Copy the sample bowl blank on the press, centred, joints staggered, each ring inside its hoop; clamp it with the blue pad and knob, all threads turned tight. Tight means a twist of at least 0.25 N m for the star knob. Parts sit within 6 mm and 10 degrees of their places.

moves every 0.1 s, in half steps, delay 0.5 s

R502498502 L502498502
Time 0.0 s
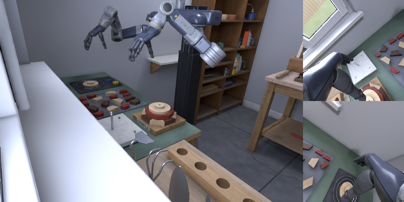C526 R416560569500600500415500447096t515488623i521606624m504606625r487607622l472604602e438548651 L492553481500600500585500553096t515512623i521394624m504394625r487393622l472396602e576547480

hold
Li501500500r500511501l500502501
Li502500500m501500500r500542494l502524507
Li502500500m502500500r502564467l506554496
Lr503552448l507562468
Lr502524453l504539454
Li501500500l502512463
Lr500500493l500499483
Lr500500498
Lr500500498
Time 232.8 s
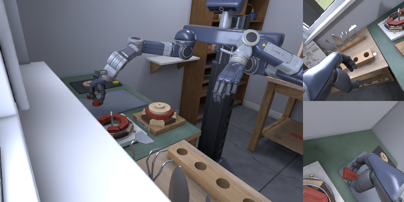C526 R441606464500600500409500541021t515529624i523565625m509566625r490542556l478542551e481549530 L572577422500600500567500574030t515476624i524431625m507430625r490460566l478461559e657553410

R521506428500446500500
R515508442500456500500
R510512463498472500500
R507512483498486500500
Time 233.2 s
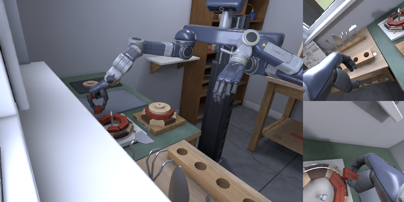C526 R445606448500600500400500501021t515529624i523565625m509566625r490542556l478542551e482550526 L572577422500600500567500574030t515476624i524431625m507430625r490460566l478461559e657553410

R503506496498494500500
hold
hold
hold
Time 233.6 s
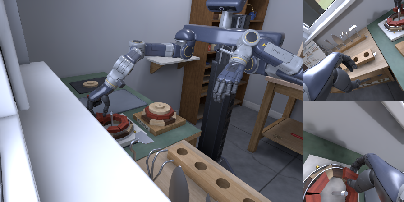C526 R449609435500600501405500469021t515529624i523565625m509566625r490542556l478542551e484553522 L572577422500600500567500574030t515476624i524431625m507430625r490460566l478461559e657553410

R500500502500502502500
R499500504
R499500504500504500500
R497502506
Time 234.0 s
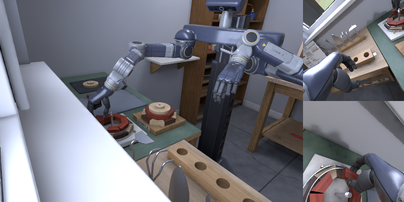C526 R449610434500600500406500466021t515529624i523565625m509566625r490542556l478542551e484554522 L572577422500600500567500574030t515476624i524431625m507430625r490460566l478461559e657553410

R500510502e503502496
R500520502e502504498
R502522502
R502520502
R502512502
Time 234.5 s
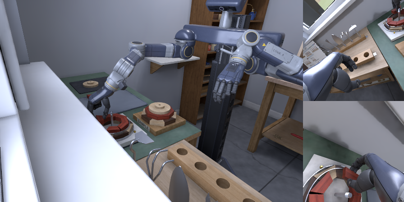C526 R448610434500600500405500469021t515529624i523565625m509566625r490542556l478542551e484554522 L572577422500600500567500574030t515476624i524431625m507430625r490460566l478461559e657553410

R500506502500502500500
R497502506500510500500
R495500509500518500500t505532486i499485495m497482492r500501500
Rt502512497i500495499m498493498
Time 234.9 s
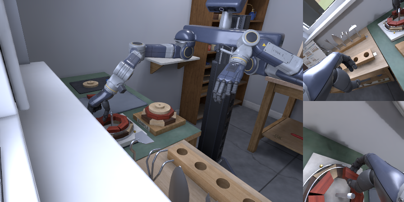C526 R448614434500600500405500469021t515529624i523565625m509566625r490542556l478542551e484555522 L572577422500600500567500574030t515476624i524431625m507430625r490460566l478461559e657553410

R499498504500504500500t500499500i500501500m500501500r500499500
Rt499498500i499502500m501502500r500499500
R502498502t499497500i499503500m501503500
Rt500497500i500504500m501504500
